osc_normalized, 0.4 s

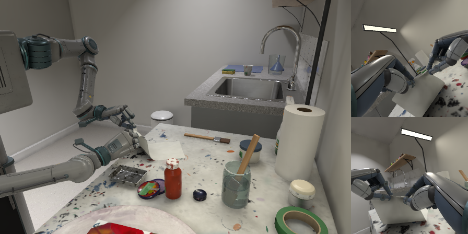R 416 288 97, -13 93 -33, 67 33 67, 0, tips 16 41 123, 17 54 121, 7 33 71, -8 29 65, -17 31 56. L 376 343 108, 72 21 -66, -63 -20 -75, 0, tips 14 -41 123, 19 -52 120, 7 -33 71, -8 -29 64, -17 -31 57. Camera 916 -322 476, -43 82 -37, 89 46 -2

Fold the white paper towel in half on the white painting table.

[0.158, 0.026, 0.069, -0.146, 0.233, 0.035, 0.99, 0.000, 0.000, 0.000, 0.000, 0.000, 0.000, 0.000, 0.000, 0.000, 0.000, 0.000, 0.000, 0.000, 0.000, 0.000, 0.158, 0.026, 0.059, -0.087, 0.113, 0.030, 1.00, 0.000, 0.000, 0.000, 0.000, 0.000, 0.000, 0.000, 0.000, 0.000, 0.000, 0.000, 0.000, 0.000, 0.000, 0.000]
